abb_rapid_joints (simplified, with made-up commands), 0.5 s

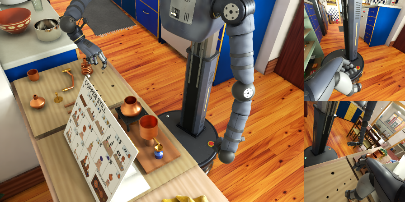R joints 57 68 -71 103 113 -73 -81, 413 -272 983, -1 0 -100, -28 96 1, 69, tips 15 4 124, 24 89 125, 6 89 125, -10 40 66, -21 39 59. L joints 9 26 -38 26 70 -81 -120, 113 367 584, -58 21 -79, 33 94 1, 37, tips 15 -21 124, 21 -72 126, 4 -73 125, -13 -73 121, -28 -75 109. Torso joints 796. Base. Camera 1017 637 1758, -53 -48 -70, -67 74 0
T_ROB_R: MoveAbsJ [57.4,67.8,-70.6,102.6,113.3,-73.4,-80.7], v10, fine, tool0;
T_ROB_R: g_MoveTo 69.5;
T_ROB_R: Set_thumb [15.4,4.5,124.3];
T_ROB_R: Set_index [23.9,89.0,125.4];
T_ROB_R: Set_middle [5.8,88.9,125.3];
T_ROB_R: Set_ring [-9.7,40.2,66.1];
T_ROB_R: Set_little [-21.3,39.3,59.3];
T_ROB_L: MoveAbsJ [9.1,26.2,-38.2,26.2,70.1,-80.6,-119.6], v10, fine, tool0;
T_ROB_L: g_MoveTo 37.0;
T_ROB_L: Set_thumb [15.3,-20.6,124.5];
T_ROB_L: Set_index [21.1,-72.4,125.5];
T_ROB_L: Set_middle [4.0,-72.8,125.2];
T_ROB_L: Set_ring [-12.5,-73.2,121.3];
T_ROB_L: Set_little [-27.8,-75.0,109.3];
Set_torso [796.4];
Set_base [0.0,0.0,0.0];

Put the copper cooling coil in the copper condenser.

T_ROB_R: MoveAbsJ [48.3,82.2,-69.0,97.7,121.6,-67.3,-92.0], v300, fine, tool0;
T_ROB_R: Set_thumb [15.4,4.8,124.3];
T_ROB_R: Set_index [23.9,89.1,125.4];
T_ROB_R: Set_middle [5.7,88.5,125.3];
T_ROB_R: Set_ring [-9.8,40.3,65.9];
T_ROB_R: Set_little [-21.2,39.4,59.3];
T_ROB_L: g_MoveTo 37.4;
T_ROB_L: Set_thumb [15.4,-20.5,124.3];
T_ROB_L: Set_index [21.0,-72.8,125.2];
T_ROB_L: Set_middle [4.1,-73.0,125.3];
T_ROB_L: Set_little [-27.8,-75.1,109.3];
